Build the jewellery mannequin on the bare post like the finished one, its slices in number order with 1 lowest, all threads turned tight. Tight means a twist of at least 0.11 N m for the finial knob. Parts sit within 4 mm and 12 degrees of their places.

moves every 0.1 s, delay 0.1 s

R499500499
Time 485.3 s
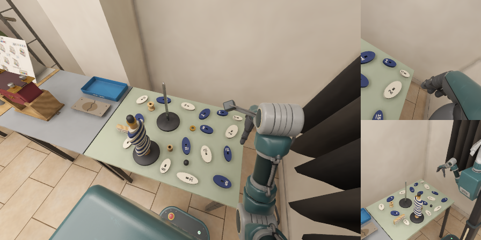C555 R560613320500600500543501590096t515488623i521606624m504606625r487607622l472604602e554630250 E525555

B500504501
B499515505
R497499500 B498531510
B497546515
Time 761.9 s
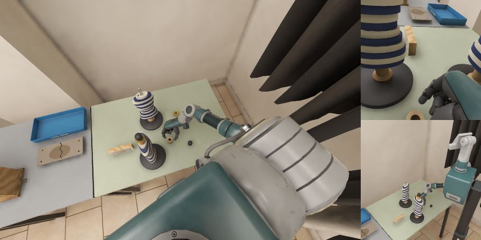C563 R486700322490588453402500520028t515517624i515576625m506543574r490540566l478539559e565623289 E466563

R498516497t500503500i500497500
R498519497t500505500i500495500
R499514498
R500508499t500504500i500495500
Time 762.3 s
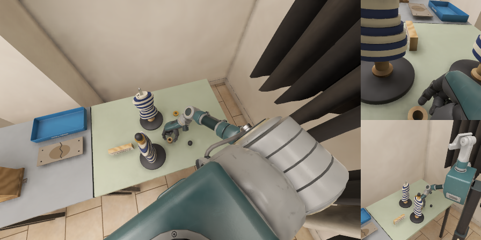C563 R485706321490587453402500520023t515520624i515573625m506543574r490540566l478539559e562625289 E466563

R500503499t500504500i500495500
Ri500495500
R499500499t500504500i500495500
Rt500504500i500495500
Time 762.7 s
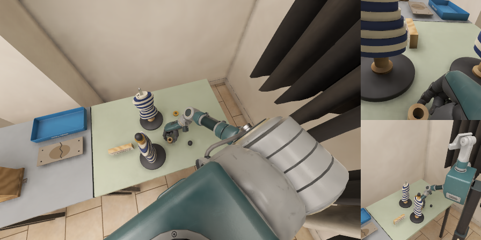C563 R485707321490588453402500520016t516524624i515567626m506543574r490540566l478539559e560626289 E466563

Rt500502499i500497499
Rt500510498i501490497m500500498r500501498l500500499
Rt501517495i503483494m500500497r500500497l501500497
R500498499t501520494i503482494m500500497
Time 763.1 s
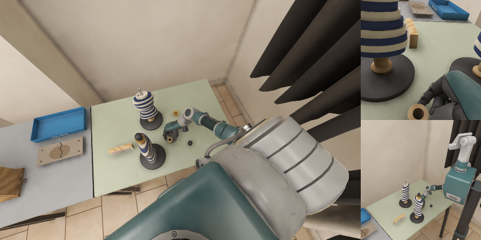C563 R485707321490588453402500520014t515525624i515566625m506544573r490540565l478539559e560626289 E466563

R499488499i503481494m500500497r500500497l501501497
R497475500500501500500m500500497r500500497l501501497
R493461503500504500500m500500497
R488453507500506500500m500500497r500500497l500500498
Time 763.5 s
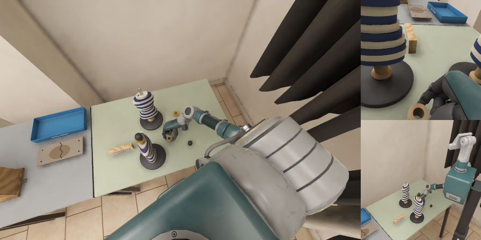C563 R484701322490588453402500521013t515526624i516565625m506544569r491540561l479540555e563625289 E466563

R483450510500509500500
R479450513500511500500m500500497r500501497l500500498
R478451514500513500500
R478451514500514501500t502519495m500500497r499501498l500501498
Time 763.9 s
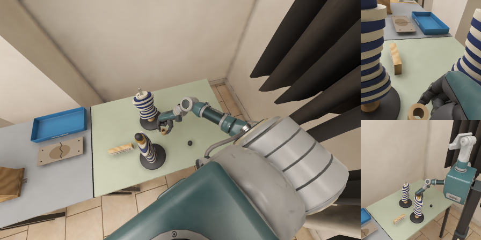C563 R477681326484588455406500534013t515526624i516565625m506544566r491541558l479540553e568621291 E466563

R479451513499515501500
R481450513499515500500
R483449513500515500500m500501499r500502499l500501499
R485449513500515500500
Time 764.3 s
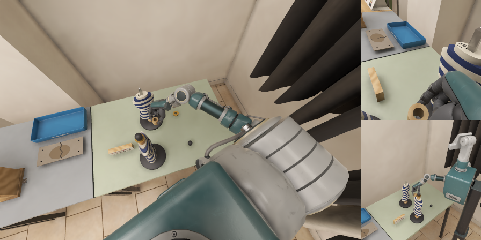C563 R469661333475588459415500552013t516526624i516565625m506544564r490541557l478541551e569619294 E466563

R486449513500516500500
R487449514499516500500
R488450518500516500500
R488452522500516500500
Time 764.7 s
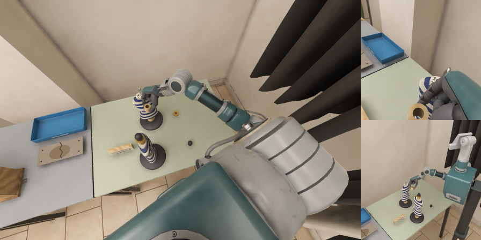C563 R463640339466588466429500570014t516526624i516565625m506545563r490543556l478542551e566619298 E466563

R487457526500516500500
R486462528500516500500
R488473527500514500500
R489485523500511500500
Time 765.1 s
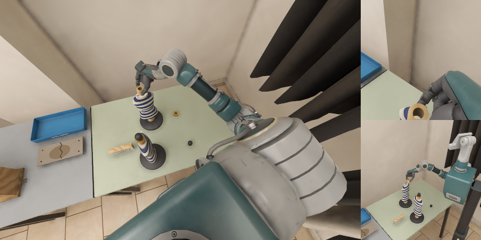C563 R457623352459588475448500585014t516526624i516565625m506545563r490543556l478542551e555617307 E466563

R493499516500507500500
R496507508500504500500
R499508502
hold
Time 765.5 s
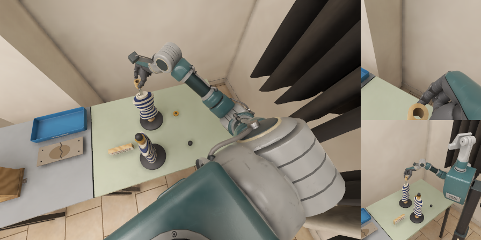C563 R455624357457588478454501589014t516526624i516565625m506545563r490543556l478542551e552617308 E466563

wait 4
R499499498
hold
hold
hold
R499501498
R498502497
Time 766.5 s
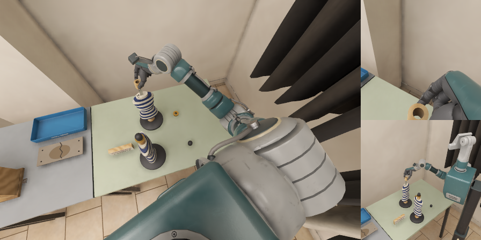C563 R455624357458588478454500589014t516526624i516565625m506545563r490543556l478542551e551618308 E466563

R498504497
R498505497
R499506498
R499505498
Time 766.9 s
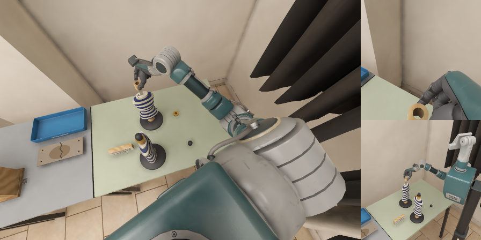C563 R454626357458588478454500589014t516526624i516565625m506545563r490543556l478542551e551618307 E466563

R500505499
R500505498
R500505498
R499505498t503519494
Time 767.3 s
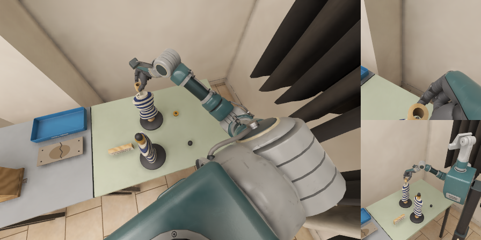C563 R454629357458588478454500589014t516526624i516565625m506545563r490543556l478542551e551619306 E466563

R499505499
R500505499
R500505498
hold
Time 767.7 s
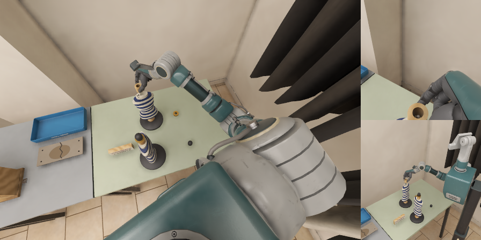C563 R454631357458588478454500589013t517527624i516566625m506545563r490543556l478542551e552619305 E466563

hold
hold
R500508498
R500516499
R500519499
